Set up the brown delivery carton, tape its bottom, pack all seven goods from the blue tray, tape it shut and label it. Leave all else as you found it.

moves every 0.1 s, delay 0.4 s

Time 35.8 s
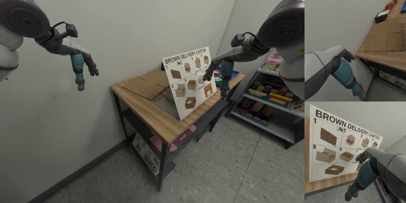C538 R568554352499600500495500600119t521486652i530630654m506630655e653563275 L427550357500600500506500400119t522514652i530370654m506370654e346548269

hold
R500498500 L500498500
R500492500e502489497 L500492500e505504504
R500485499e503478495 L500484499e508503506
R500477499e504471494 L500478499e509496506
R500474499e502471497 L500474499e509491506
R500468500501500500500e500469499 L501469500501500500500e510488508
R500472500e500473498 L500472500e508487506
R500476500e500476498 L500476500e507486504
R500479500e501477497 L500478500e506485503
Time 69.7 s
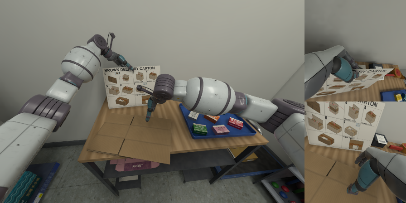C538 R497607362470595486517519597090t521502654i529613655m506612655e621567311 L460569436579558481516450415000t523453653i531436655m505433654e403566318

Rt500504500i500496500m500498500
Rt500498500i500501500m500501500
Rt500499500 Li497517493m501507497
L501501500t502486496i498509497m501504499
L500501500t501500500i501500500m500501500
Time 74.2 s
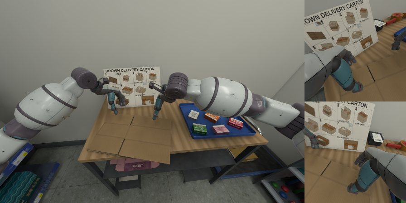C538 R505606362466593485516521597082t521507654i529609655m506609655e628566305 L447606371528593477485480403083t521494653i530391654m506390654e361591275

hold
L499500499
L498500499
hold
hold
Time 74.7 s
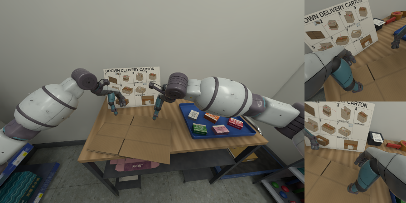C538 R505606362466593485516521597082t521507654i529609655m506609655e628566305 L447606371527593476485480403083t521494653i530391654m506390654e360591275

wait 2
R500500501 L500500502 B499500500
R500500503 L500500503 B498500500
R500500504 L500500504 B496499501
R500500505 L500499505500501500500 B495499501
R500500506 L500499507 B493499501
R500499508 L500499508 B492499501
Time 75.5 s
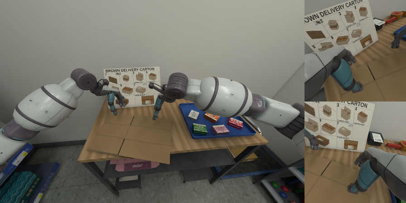C538 R505606362466593485516521597082t521507654i529609655m506609655e628566305 L446606371527593476485479403083t521494653i530391654m506390654e360591274

R500500509 L500500509 B491498501
R499499510 L500500510 B490498502
R500500511500501500500 L500500512 B489498502
R500500512 L500500513 B487498502
R499500513 L499500514 B486498502
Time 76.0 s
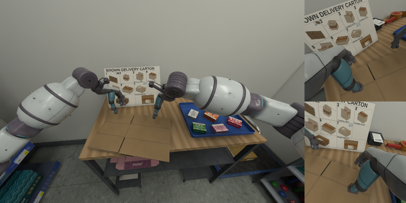C538 R505606365466593485516521597082t521507654i529609655m506609655e627566306 L446606374527593475484479404083t521494653i530391654m506390654e361591276

R499500514 L500500515500501500500 B486498502
R500499514 L500499516 B485498502
R500500515 L500500517e506495510 B484497502
R500500516500501500500 L500501517 B484497503
R500500516 L500499517 B483497503
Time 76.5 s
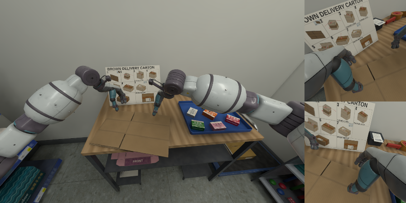C538 R504606371466593485516521596082t521507654i529609655m506609655e625566308 L446606380527593475484479404083t521494653i530391654m506390654e365591280

R500500517 L500499518 B483498503
R500501518501501500500 L500501519501501500500 B482497503
R499499518 L500500519 B482497503
R500500518 L500500519 B482497503
R500500517 L501499518 B482497502
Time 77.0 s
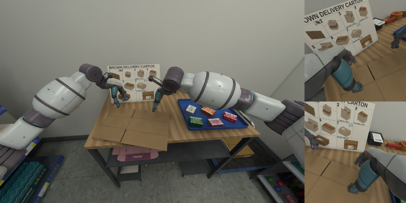C538 R504606379466593485517521596082t521507654i529609655m506609655e622566310 L446606388527593475483479404083t521494653i530391654m506390654e368589286

R500500518500501500500 L500500519 B482497502
R500500518 L500500519500501500500 B482497503
R500499517 L500499518 B483497503
R500500516 L500501517 B483497503
R500500516501501500500 L501500517 B484498502
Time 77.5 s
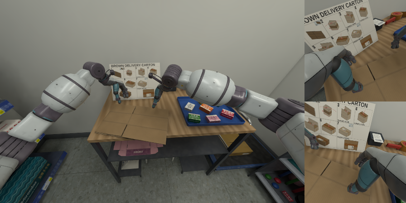C538 R504606388466593486518521596082t521507654i529609655m506609655e619566312 L446606398527593475482479404083t521494653i530391654m506390654e374588292

R500500516 L500500517 B484498502
R500500515 L500499516501501501500 B485498502
R500500514 L500501515 B486497503
R500500513 L500499514 B487498503
R500500512500501500500 L501500513500500500500 B488498502
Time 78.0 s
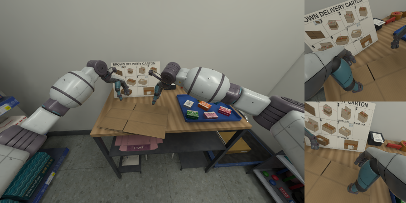C538 R504606396466593486519521596082t521507654i529609655m506609655e615566315 L446606407527593474481479404083t521494653i530391654m506390654e380586298

R500501511 L501500511 B489498501
R500501510 L500501510 B490498501
R500501509 L500500510 B491499502
R500500507 L501500508 B492499501
R500500506 L500500507 B494499501
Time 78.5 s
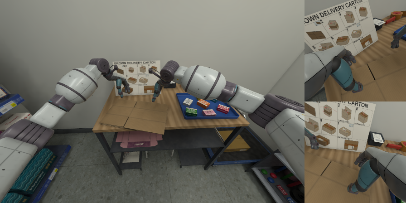C538 R504606403466593486520521596082t521507654i529609655m506609655e612565317 L446606414526593474480479404083t521494653i530391654m506390654e385583303

R500500505 L500501505 B495499501
L500500504 B497499501
R500500502 B498500500
L500500501
R500500501
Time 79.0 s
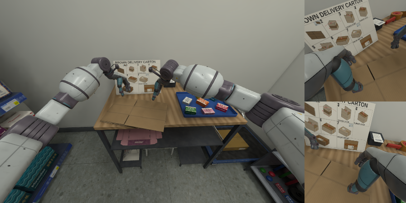C538 R504606407466593487520521596082t521507654i529609655m506609655e610565318 L446606419526593474480479404083t521494653i530391654m506390654e389582306

hold
hold
hold
R502521508 L502520508
R503540515 L503539515
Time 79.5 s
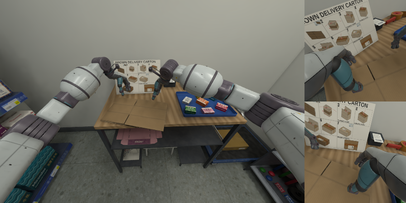C538 R504606408466593487520521596082t521507654i529609655m506609655e609565319 L446606420526593474480479404083t521494653i530391654m506390654e389581306

R503547514 L503547515
R501534508 L501534508
R499519497501498500500 L499518492501498500500
R497507489501495500500 L497508478501495500500
R497501486501493500500 L495502470501493500500
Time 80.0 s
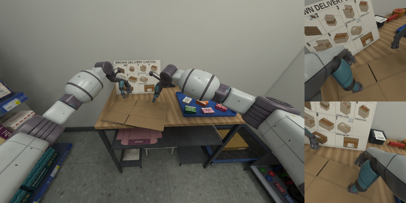C538 R505616412466593486520521596082t521507654i529610655m506609655e608568319 L447616424526593474480479404083t521494653i530391654m506390654e392584307

R496501486500493500500 L495501469500492500500e472511475
R496502487500492501500 L495501469499492500500
R496501486500492501500 L495501470499492499500
R497500485500492500500 L495501468499492499500
R496497486500492500500 L495499469499493500500
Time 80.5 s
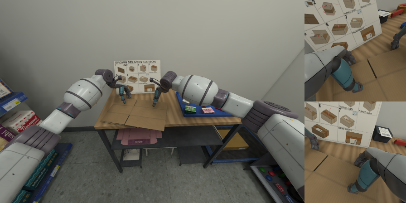C538 R504623409467593485513520597082t521507654i529610655m506610654e609572317 L446623416528593477487480403083t521494653i530391654m506390654e388591301

R496492489499493500500 L495492473499494500500
R498485491500494500500i500501500m500498500 L495485479500495500500t500497500i499504500m500502500
R502472492502496502500t500504500i500498500m500495500 L493476486502497498500t500494500i499507500m500505500
R508465491505498504500t500507500i500494500m500492500 L489473490505499497500t500491500i500507500m500508500
R513468485509499507500t500510500i500491500m500495500 L483478488510500495500t500495500i500506500m500510500
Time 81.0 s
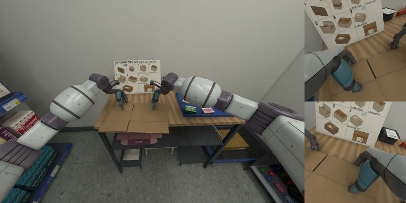C538 R502623402469593481500520598082t521507654i529610655m506610655e612573315 L444623401531593481501480402083t521494653i530391654m506390654e376596288

R517476478513499510500t500503500i500491500m500495500 L479489483515500494500t500496500i500505500m500505500e468505458
R519483473515498511500t500503500i500497500m500495500 L476498479517500492500t500497500m500504500
R520483472515498512500t500502500i500497500 L474500477518500491500t500496500
R520484471515498512500t500503500 L474501477518500491500t500498500i500502500
R521485471515498513500t500501500 L473502477519500491500t500494500i500505500m500503500
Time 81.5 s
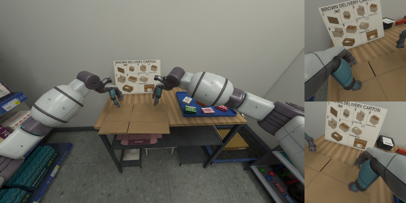C538 R505609397464593488494511599067t522515654i529602655m506602655e619569311 L438612394535593492504490401066t521486653i530400654m506400654e367595279

R521486471515498513500t500505499i500495499m500498499 L474502478519501491500t501500500i500500501m500501500
R521486472515498512500t500501500i500499500m499500500 L473503477519501492500t500501500m500499500
R520486472516498512500 L474503478518500492500t500502500i500498500m500499500
R519486473515497512500t500499500m500501500 L474503478518500492500
R517488476513498511500 L477503481516500492500
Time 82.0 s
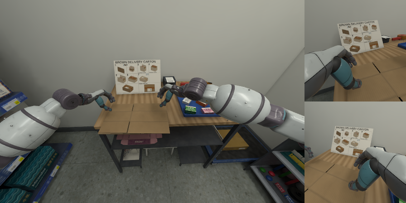C538 R515600384446584511491481598060t522517654i529598655m506598655e641573290 L426611384548585521505522403056t521480653i530405654m506403654e350598251

R514490480511498510500e516503465 L480503484514500493500
R512493483510498508500e512508468 L483503487512500494500
R509494486509498507500e506518471 L485503490510500495500
R508496488507499506500e500529473 L488503492508500496500
R507496490506499505500e497532475 L490503493507500497500
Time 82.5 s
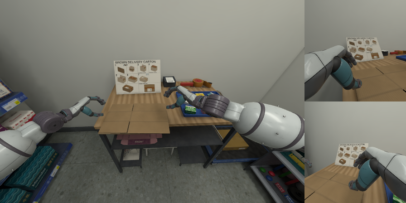C538 R524592371432567529495456590059t522518653i529597655m506598654e656576267 L414611374557569545508549413059t522482653i530403654m506402654e341594225

R507496491506499505500e496531476 L491503492507500497500
R507496492506499505500e495529477 L491502492507500497500
R508495490506500505500e493529475 L489501491507500497500
R510493487508499506500e491533470 L487502490509500496500
R511492484510499507500e489536465 L485503488511500495500
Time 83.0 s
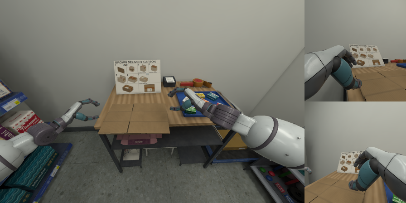C538 R528588365425555535497444583059t522518653i529597655m506598654e659584253 L408611370562557555512562422059t522482653i530403654m506402654e335583217

R513491482511499509500e487538462 L483503485513500494500
R515488479513499510500e483539458 L479502483515500493500
R515490480512498510500 L481504484515501494500
R509494488508499507500 L489503490
R503499497
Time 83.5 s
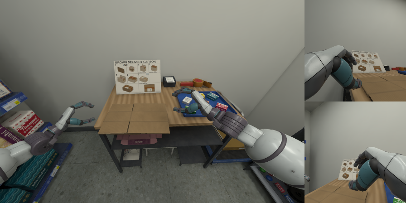C538 R533584359419542541503433574059t522518653i529597655m506598654e655599239 L402611365565543563517573433059t522482653i530403654m506402654e333576214

L500500501500500499500
R500501501
hold
hold
hold
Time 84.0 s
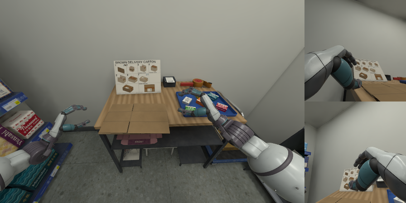C538 R538580352415527545509424564059t522518653i529597655m506598654e650611225 L396612360567528568521581445059t522482653i530403654m506402654e333577212

hold
R500500500498500501500
R500501499497499503500
R500501499495498504500
R499502499494498505500
R499501500492498507500
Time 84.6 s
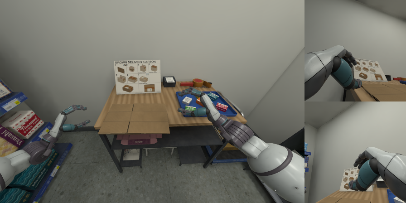C538 R538580352415527545509424564059t522518653i529597655m506598654e650612225 L395611360568528568522581445059t522482653i530403654m506402654e333577212

R499502499490498509500
R499502499489497509500
R499502498488496510500
R500502499486496512500
R499503498485496513500
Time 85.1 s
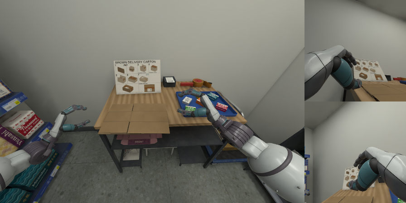C538 R537580352411524540513431571059t522518653i529597655m506598654e650611225 L395611360568528568522581445059t522482653i530403654m506402654e333577212

R499504498483496514500
R499505498482496515500e500501498
R499505498480495516500e500500498
R498505498479495517500e501499499
R499505498478495518500e502497499
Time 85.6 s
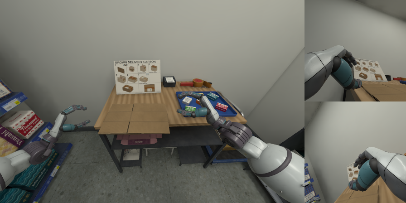C538 R537581351405514530520452586059t522518653i529597655m506598654e651609225 L395611360568528568522581445059t522482653i530403654m506402654e333577212

R499507498476495518500e502498499
R499507498475494519500e502497499
R499507498474494520500e502497499
R499508498473494521500
R498510498471494521500
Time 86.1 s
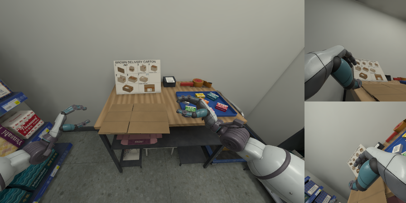C538 R536583349402494520520491598059t522518653i529597655m506598654e652608224 L395611360568528568522581445059t522482653i530403654m506402654e333577212

R498510498470494521500e500499498
R498511497470494522500e499501496
R498511496469494523500e501498497
R498512495468494523500e504495499
R497512494467494522500e504494499
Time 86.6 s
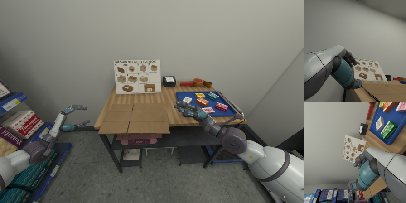C538 R535585348407467519504541591059t522518653i529597655m506598654e654605224 L395611360568528568522581445059t522482653i530403654m506402654e333577212

R496512494467494523500e504494500
R496511493467494523500e503494500
R495512493466493523500e504494500
R495511492466493523500e503494500
R495511491465493523500e503495500
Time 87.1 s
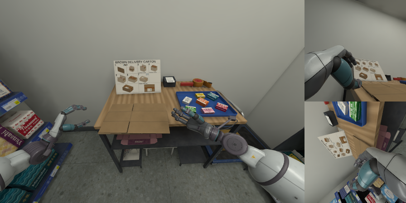C538 R535590346423446535470578555059t522518653i529597655m506598654e654605222 L395611360568528568522581445059t522482653i530403654m506402654e333577212

R495510490465493523500e503495499
R495508489466493524500e503495499
R495507489466494524500
R495507489466493523500e503496499
R495504489466493523500e503495500
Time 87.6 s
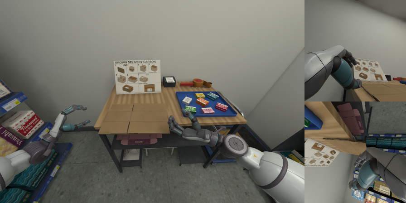C538 R533596343442446561433574501059t522518653i529597655m506598654e656602222 L395611360568528568522581445059t522482653i530403654m506402654e333577212

R495503489467493523500e503495500
R496502489468493523500e502496499
R497501490468494522500e502496499
R497499490469494522500e502496499
R498498491470494522500e502497500
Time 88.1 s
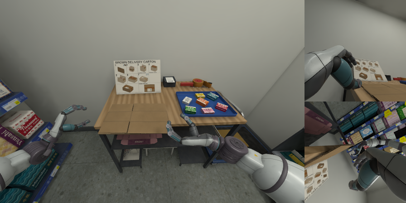C538 R531600339452468582413528459059t522518653i529597655m506598654e658600222 L395611360568528568522581445059t522482653i530403654m506402654e333577212

R499496493471494522500e502497500
R500496494472495522500e502497500
R501495495473495521500e501497499
R502496496474495520500e501498499
R503495498476496520500e501498499
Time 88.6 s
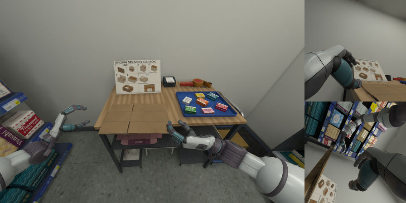C538 R529602334449498586419466452059t522518653i529597655m506598654e659597221 L395611360568528568522581445059t522482653i530403654m506402654e333577212

R503495499477497519500e501499499
R504495499478497519500e500499499
R504496500479497518500e501499499
R505496501481497517500e501498499
R505496502482498516500e500499499
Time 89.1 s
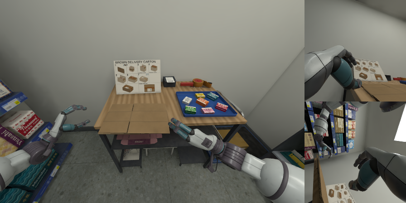C538 R529600331439517577444422473059t522518653i529597655m506598654e660595221 L395611360568528568522581445059t522482653i530403654m506402654e333577212

R506497503484498515500e501499498
R506498503485499514500e500500498
R506498503486499512500e500499498
R505499502487499511500e500500498
R504499502489499510500e500500499
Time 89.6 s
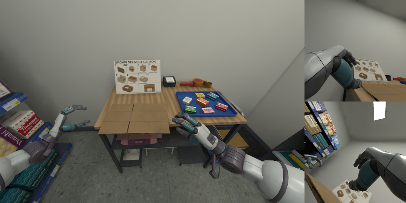C538 R531598331428523566473404503059t522518653i529597655m506598654e661593221 L395611360568528568522581445059t522482653i530403654m506402654e333577212

R504499503491500509500e500501499
R504499503492500508500
R504500502493500506500
R503499502495500505500
R502499501497500503500e500499501
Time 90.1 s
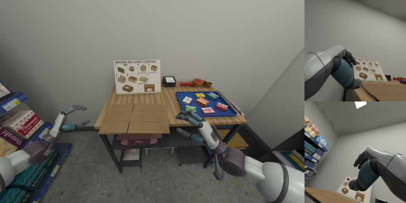C538 R534597332422522559492403525059t522518653i529597655m506598654e661593220 L395611360568528568522581445059t522482653i530403654m506402654e333577212

R501500501498500502500
hold
hold
hold
R499511502504500499500 L506505496506502503500
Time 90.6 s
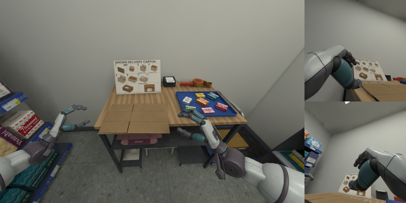C538 R536597333419520556503407536059t522518653i529597655m506598654e661592220 L395611360568528568522581445059t522482653i530403654m506402654e333577212

R499523503508500498500 L512511492513504506500
R499530505510499498500 L516516490515506508500
R498529505511499498500 L516515489515506508500
R497530505510499497500 L516515487516506507500
R496532504510500497500 L516518482516506507500
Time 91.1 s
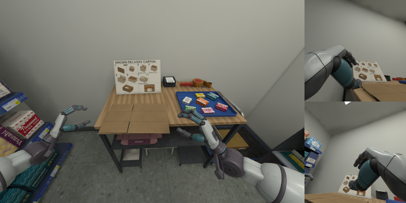C538 R535599333419518556503406534059t522518653i529597655m506598654e661593221 L397612359568526568519584449059t522482653i530403654m506402654e333578212

R494534503510501497500 L516521475516506506500
R491537503509503497500t500502500i501497499m500499500e482527504 L516523469516506505500t500498500i500502500m500502500
R488536505508504497500t500505500i501494499m500495500e479528505 L518525469516507505500t500495500i500505500m500505500
R485531509508504497500t500505500i500494500 L519521476515506504500t500495500m500505500
R481523514505503498500t500504500i500496500m500496500 L522515492509504503500t500495500i500505500m500505500
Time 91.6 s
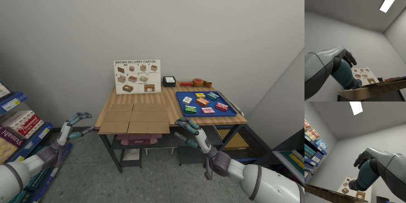C538 R534614335420511559499401516059t522518653i529597655m506598654e655603224 L405620351571517568503596473059t522482653i530403654m506402654e338590214

R477515519t500504500i500497500m500496500 L525510506t500496500i500505500m500505500
R474508522i500498500m500496500 L528505517501501500500t500496500
R474504522t499500500i500499500m500501500 L527504520500501500500t500499500i500501500m500501500
R483501515t500504500i500497500m500499500 L518501515t500494499i500503499m500502499
R494500506t500501500i500499500 Lt500498500i500501500m500500501
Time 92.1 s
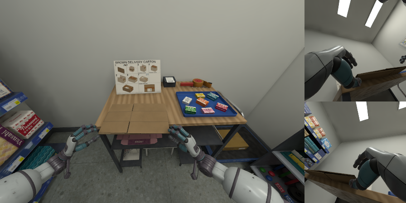C538 R526629340424506564495400504047t522524653i530590655m506593654e644618227 L415630341576507565494600495047t522476653i530409655m506409654e343600214

Rt500502500i500499500m500499500 Lt500497500i500502500m500501500
Rt500506499i500496499m500498500 Lt499501500i500499500
Rt500503500i500497500 L500500500t499497500i500503500m500504500
Rt500504500i500496500m500496500 Lt500496500i500504500m500505500
Rt500503500m500496500 Lt500496500m500505500
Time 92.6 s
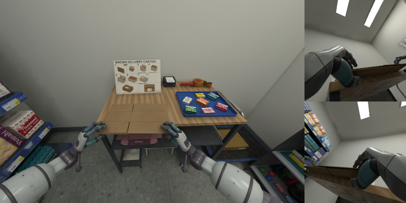C538 R518631347424506564495400504041t522527653i530587654m506590654e636626234 L424631347577507564495600496039t522471653i530413654m506412654e349608219

Rt500503500i500496500m500496500 Lt500496500i500504500m500505500
Rt500503500i500496500m500496500 Lt500496500i500504500m500505500
Rt500503500i500496500m500496500 Li500504500m500505500
Rt499503500i500496500m500496500 Lt500497500i500504500m500505500
Rt499503500i500496500m500496500 Lt500496500i500504500m500505500
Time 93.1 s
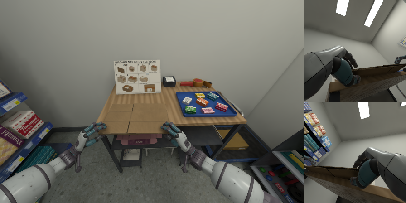C538 R518631347424507564495400504031t522533653i530583654m506585654e636626234 L424631347576507564494600495030t522467653i530417654m506418654e348608219

Rt500504500i500496500m500496500 Lt500496500i500504500m500505500
Rt500504500i500496500m500496500 Lt500496500i500504500m500505500
Rt500504500i500496500m500496500 Lt500496500i500504500m500505500
Rt500504500i500496500m500496500 Lt500496500i500504500m500505500
Rt500504500i500496500m500496500 Lt500498500i500504500m500505500
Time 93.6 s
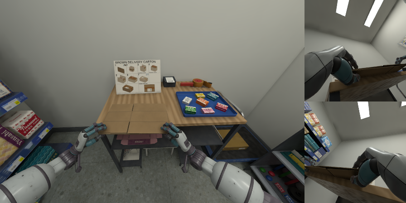C538 R518631347424507564495400504020t521537653i530576654m506579654e636626234 L424631347576507564494600495017t522462653i529423654m506426655e348608219

Rt500504500i500495500m500496500 Lt500501500i500504500m500501500
Rt500499500i500495500m500496500 Li500504500
Ri500501500m500496500 Li500505500
Ri500501499m500496500 Lt500498499i500501500m500501499
Rm500495500 Lt500492498i500502499m500503499
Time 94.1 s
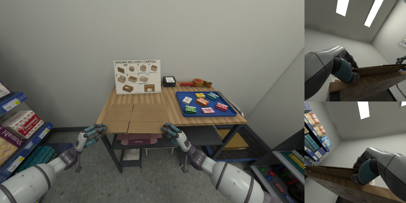C538 R518631347424507564495400504008t521543653i530570655m506573654e636626234 L424631347576507564494600495008t522459654i529430654m506432655e348608219

Rt500504499i500497499m500500499 Lt501487496i500505497m500505498
Rt501509498i500493499m500499499 Lt501485496i500508497m500505498
Rt501514496i499491497m500498498 Li500508497m501505498
Rt501514496i499491497m500496498
Rt501514496m500495498
